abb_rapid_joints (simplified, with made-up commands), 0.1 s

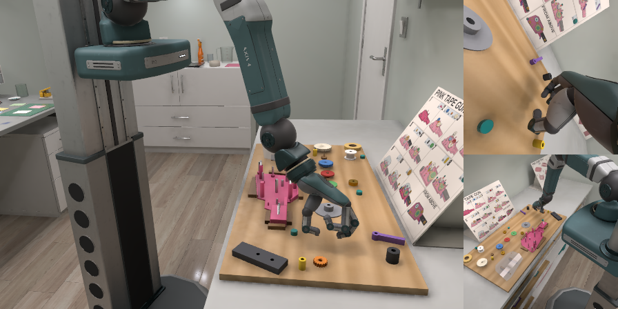R joints 15 75 87 -24 -32, 649 -164 46, 6 -35 -93, 98 18 0, 19, tips 16 23 106, 17 70 108, 6 44 74. Torso joints 836. Base. Camera 771 -843 493, -41 84 -36, 90 43 -3
MoveAbsJ [15.1,75.0,87.0,-23.8,-32.5], v10, fine, tool0;
g_MoveTo 18.6;
Set_thumb [16.3,23.3,105.9];
Set_index [16.9,70.2,107.9];
Set_middle [5.9,43.6,74.4];
Set_torso [835.8];
Set_base [0.0,0.0,0.0];

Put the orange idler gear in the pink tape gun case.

MoveAbsJ [17.8,74.7,86.1,-22.5,-32.5], v150, fine, tool0;
g_MoveTo 18.7;
Set_thumb [16.4,23.2,105.9];
Set_index [16.6,70.2,108.0];
Set_middle [5.8,44.0,74.5];
Set_base [-0.2,0.0,0.0];
